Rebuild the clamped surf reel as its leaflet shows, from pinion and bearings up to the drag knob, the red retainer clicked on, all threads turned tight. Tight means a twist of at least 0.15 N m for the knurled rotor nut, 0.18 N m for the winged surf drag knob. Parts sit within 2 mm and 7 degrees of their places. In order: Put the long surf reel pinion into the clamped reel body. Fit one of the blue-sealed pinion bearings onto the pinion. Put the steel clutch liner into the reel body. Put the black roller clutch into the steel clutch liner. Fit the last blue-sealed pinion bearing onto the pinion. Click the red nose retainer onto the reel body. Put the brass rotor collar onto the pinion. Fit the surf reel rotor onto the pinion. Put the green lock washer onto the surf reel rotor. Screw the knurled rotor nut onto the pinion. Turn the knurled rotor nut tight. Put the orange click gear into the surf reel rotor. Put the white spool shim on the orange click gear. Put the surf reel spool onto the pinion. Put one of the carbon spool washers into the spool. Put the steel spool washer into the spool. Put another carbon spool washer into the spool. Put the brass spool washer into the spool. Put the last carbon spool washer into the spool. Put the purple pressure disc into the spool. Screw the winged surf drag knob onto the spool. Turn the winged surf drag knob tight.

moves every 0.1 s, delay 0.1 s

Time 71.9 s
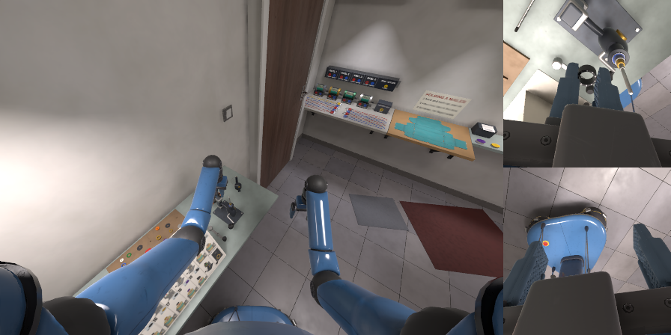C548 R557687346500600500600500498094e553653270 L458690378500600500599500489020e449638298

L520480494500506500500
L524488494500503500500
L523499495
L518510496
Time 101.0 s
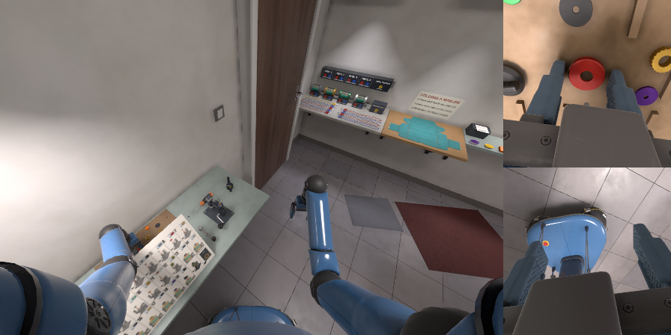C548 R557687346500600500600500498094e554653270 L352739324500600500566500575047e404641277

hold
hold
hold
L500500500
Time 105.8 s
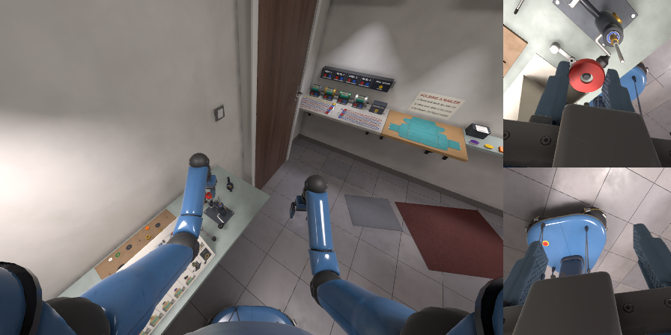C548 R557687346500600500600500498094e554653270 L448684374500600500600500492037e446641295

L514518503
L504527501
L500533500
L500533500
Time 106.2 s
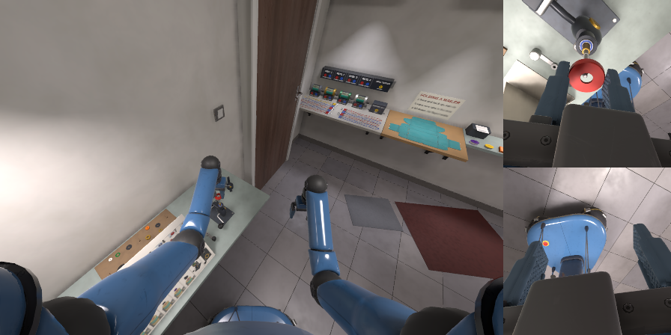C548 R557687346500600500600500498094e554653270 L456692376500600500600500491037e449640296

L500525499
L500515500
L500506500
hold
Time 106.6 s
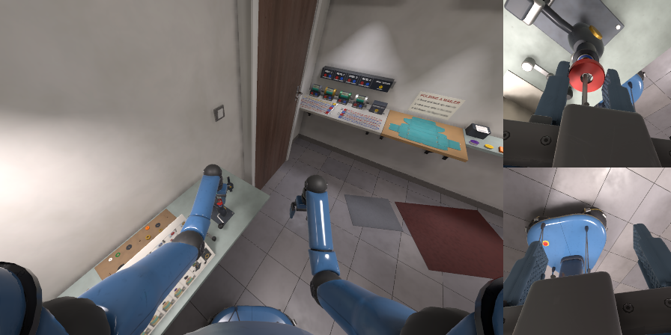C548 R557687346500600500600500498094e554653270 L456703375500600500600500491037e449640296

hold
hold
L499500499
L499501500
L499503500
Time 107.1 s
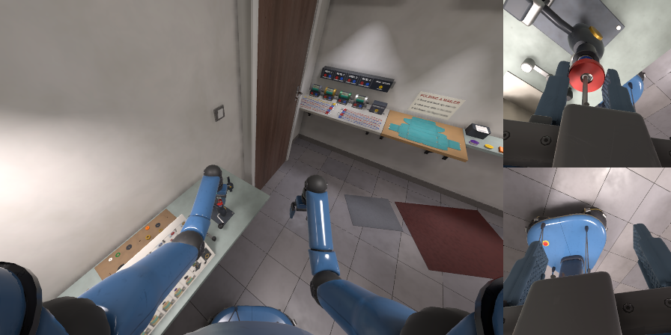C548 R557687346500600500600500498094e554653270 L456703375500600500600500491037e449641296

L499504500
L500505499
L500505500
L500505500
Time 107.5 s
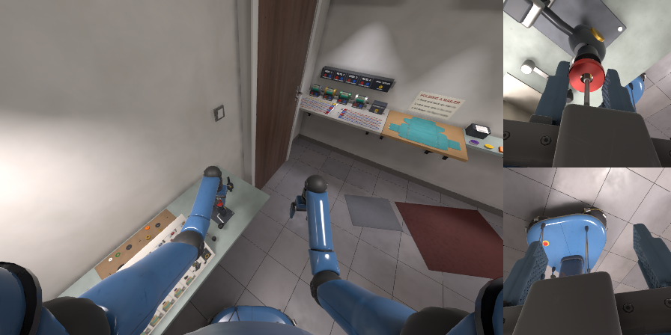C548 R557687346500600500600500498094e554653270 L456705375500600500600500491037e449640296

L500505500
L500505499
L500505500
L500505500
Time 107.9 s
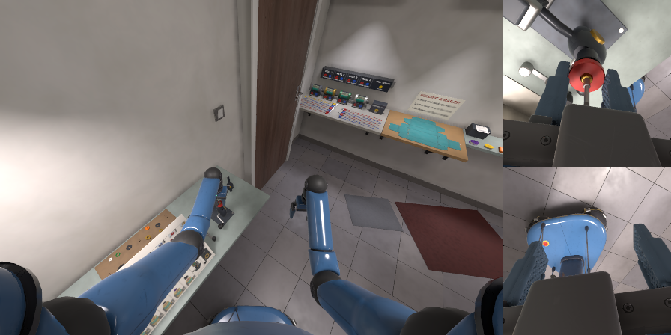C548 R557687346500600500600500498094e554653270 L456707375500600500600500491037e449640296

L500505500
L500504500
hold
hold
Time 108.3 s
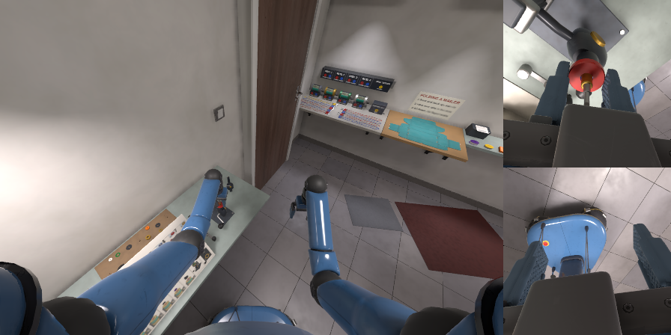C548 R557687346500600500600500498094e554653270 L456710376500600500600500491037e449640297

L500500499500500500510
L500500499500500500508
hold
hold
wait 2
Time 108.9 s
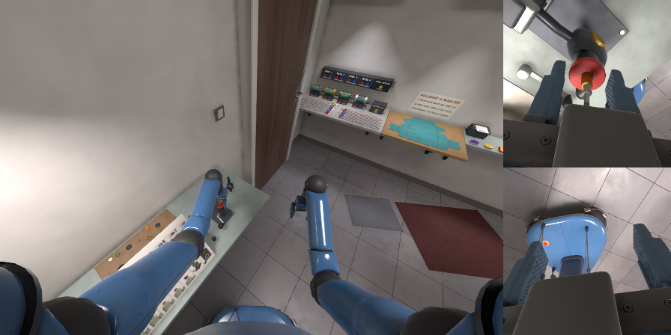C548 R557687346500600500600500498094e554653270 L456710375500600500600500491045e449640296

hold
hold
L500497500
L500495500
L500496500
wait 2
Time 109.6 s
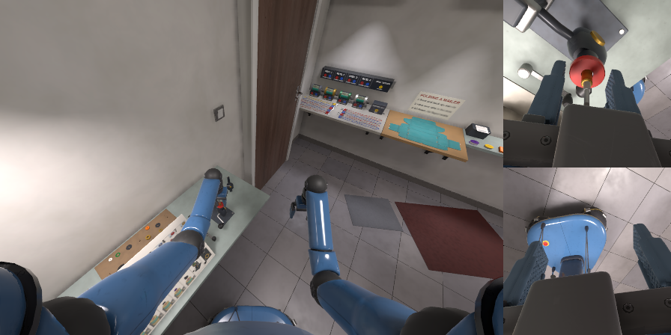C548 R557687346500600500600500498094e554653270 L456709375500600500600500491045e449640296

hold
L500500500500500500478
hold
hold
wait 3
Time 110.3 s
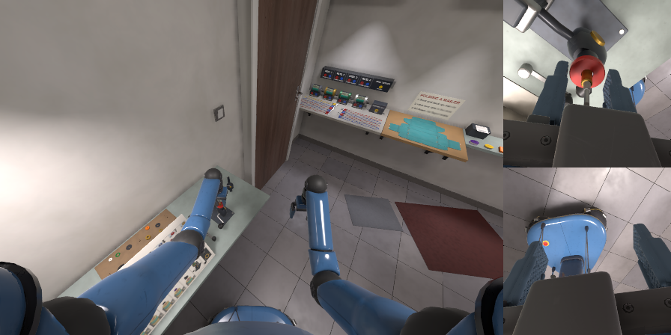C548 R557687346500600500600500498094e554653270 L456709376500600500600500491033e449640296

hold
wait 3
L500502499
L500505499
L500507498
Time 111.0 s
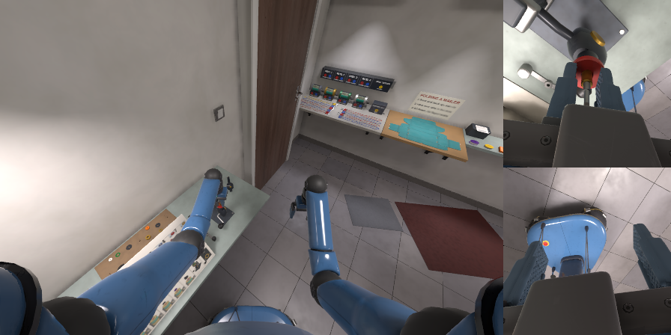C548 R557687346500600500600500498094e554653270 L456709375500600500600500491023e449640296

L500508498
L500511497
L500514497
L500517496
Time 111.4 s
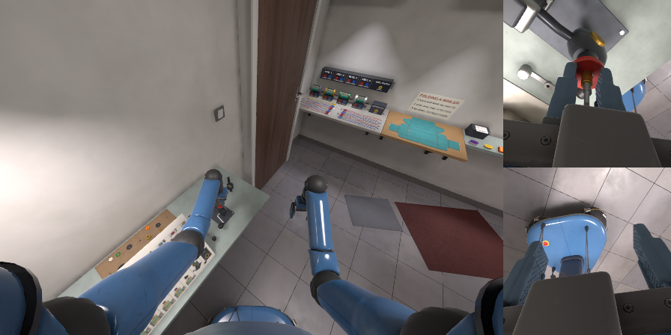C547 R557687347500600500600500498094e554653271 L456710376500600501600500491023e449640298

L500519495
L500522495
L500524495
L500524494
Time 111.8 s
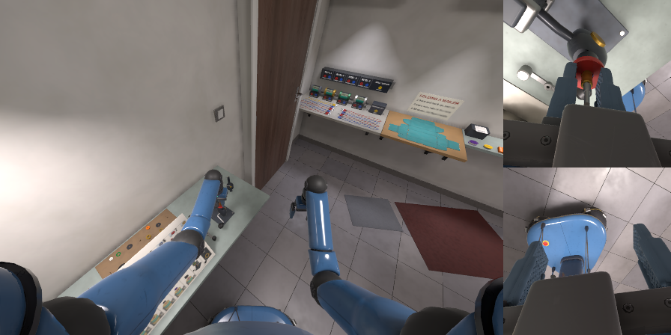C547 R557686347500600500600500498094e554653272 L456710377500600502600500491023e449640299

hold
L500520495
L500516496
L500512497
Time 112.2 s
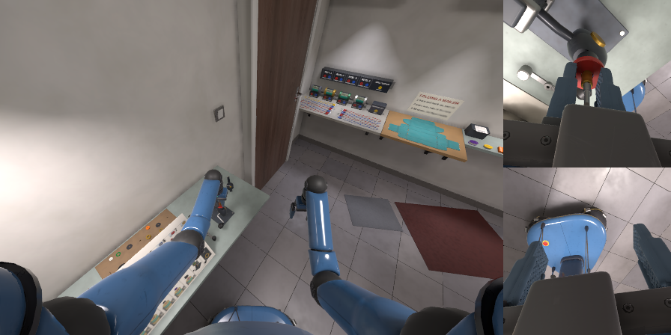C547 R557687347500600500600500498094e554653272 L456710377500600502600500491023e449640298

L500508498
L500503499
L500500500
L501499500
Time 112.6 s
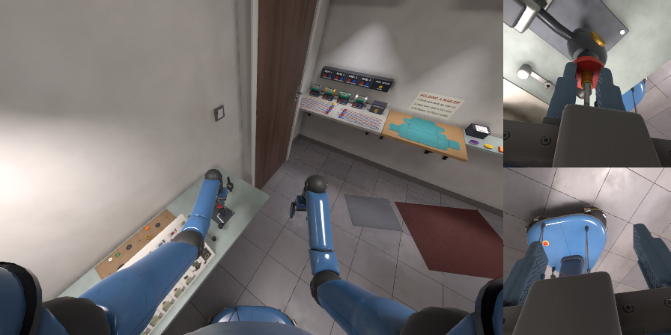C548 R557686346500600500600500498094e554653270 L456710375500600500600500491023e449640296

hold
L500499500
hold
L500499500500500500504
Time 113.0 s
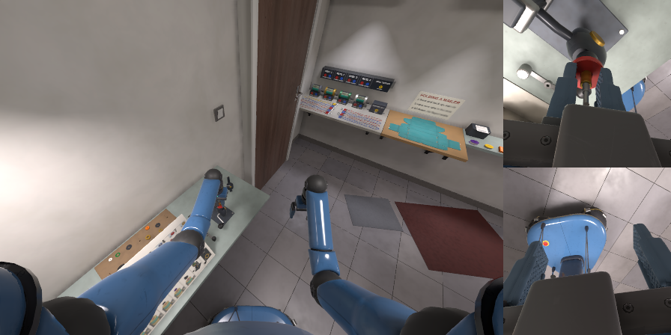C548 R557686346500600500600500498094e554653270 L456709376500600500600500491023e449640296

L500494500
L500487500
L500475499
L500464499
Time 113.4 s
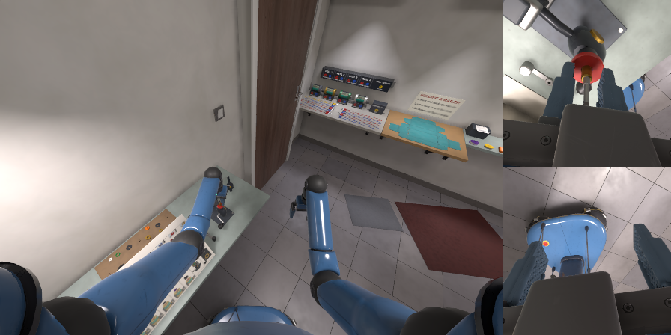C548 R557687346500600500600500498094e554653270 L456705375500600500600500491027e449640296

L500460499
L499462499
L491472498500499500500
L481483497500498500500
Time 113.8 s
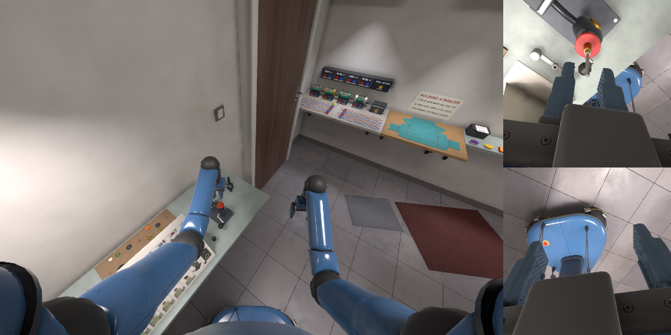C548 R557687346500600500600500498094e554653270 L455688375500600501600500492027e449640296

L466493493499495500500
L453499490500492500500
L443501488500489500500
L438502486500486500500
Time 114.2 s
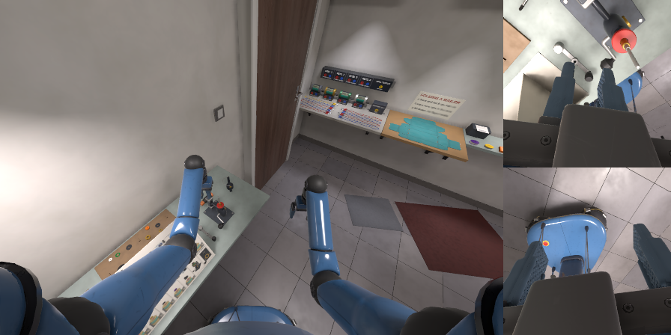C548 R557687346500600500600500498094e554653270 L438685372500600500600500501027e443642294

L437505484500485500500
L439510481500485501500
L443518478500485501500
L447526475500486500500
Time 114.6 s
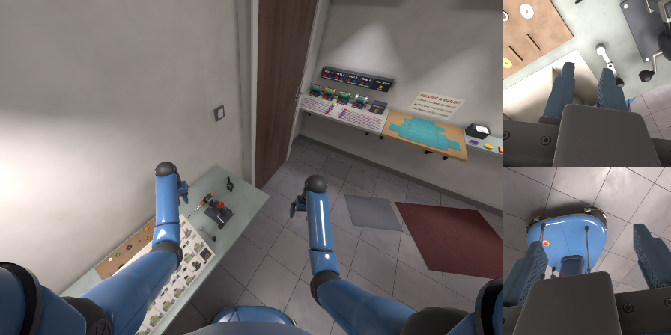C548 R557687346500600500600500498094e554653270 L411689364500600501597500524027e433644289

L451532473500486500500
L454536472500485501500
L459540475500486501500
L465544478500487501500
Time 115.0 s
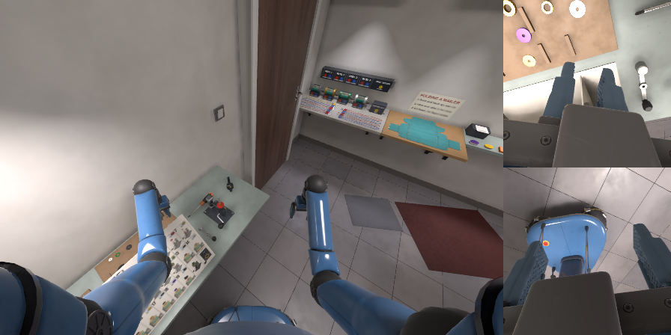C548 R557687346500600500600500498094e554653270 L389704352500600500589500545027e426647282

L476543484500491501500
L486538491500495500500
L493526497
L498516499
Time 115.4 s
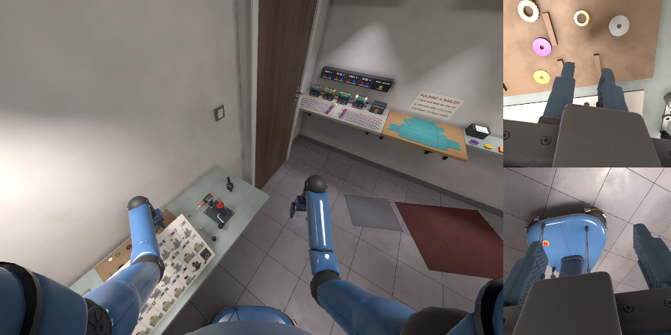C548 R557687346500600500600500498094e554653270 L380722346501600500583499556027e421647280

L500507499
hold
hold
hold
